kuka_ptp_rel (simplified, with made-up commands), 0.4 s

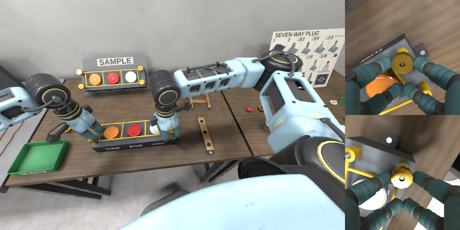R joints 87 45 -89 129 87 -91 -99, 347 -109 95, 0 0 -100, -100 -6 0, 23, tips 18 -20 131, 19 19 132, -19 7 127, -19 -7 127. L joints 96 43 -98 107 -87 84 104, 451 144 95, 0 -1 -100, 76 65 -1, 23, tips 19 19 131, 19 -20 131, -19 -7 128, -19 8 128. Torso joints 688. Base. Camera 122 -30 529, 54 -24 -80, -41 -91 0

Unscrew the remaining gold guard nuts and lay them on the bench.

R: PTP_REL {A1 0.28, A2 1.47, A3 0.05, A4 -2.10, A5 0.35, A6 0.23, A7 48.18}
R: GRIP(34.5)
R: SET_thumb({thumb_x -0.3, thumb_y -4.8, thumb_z 0.1})
R: SET_index({index_x 0.0, index_y 5.1, index_z 0.3})
R: SET_middle({middle_x 0.0, middle_y 14.4, middle_z 3.6})
R: SET_ring({ring_x 0.0, ring_y -14.7, ring_z 3.5})
L: PTP_REL {A1 0.41, A2 1.16, A3 -0.22, A4 3.79, A5 -0.10, A6 0.36, A7 -48.83}
L: GRIP(34.9)
L: SET_thumb({thumb_x 0.0, thumb_y 5.7, thumb_z 0.3})
L: SET_index({index_x 0.0, index_y -4.4, index_z 0.2})
L: SET_middle({middle_x 0.0, middle_y -15.6, middle_z 2.4})
L: SET_ring({ring_x 0.0, ring_y 15.1, ring_z 2.5})
SET_torso({t1 -1.1})
